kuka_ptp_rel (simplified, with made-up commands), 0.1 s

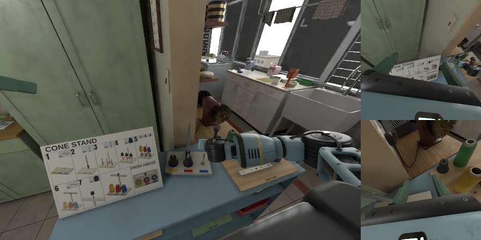R joints 84 54 -97 114 12 -78 -80, 547 -313 128, 78 -30 -55, -36 -93 -1, 58. L joints 15 130 28 124 -70 35 31, 437 233 531, 78 -34 -53, -43 -90 -5, 110. Torso joints 499. Base. Head -17 34. Camera 122 -26 602, 79 -24 -56, -29 -96 0

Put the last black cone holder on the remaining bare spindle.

R: PTP_REL {A1 -0.49, A2 -0.66, A3 0.79, A4 -3.52, A5 1.12, A6 -0.72, A7 1.03}
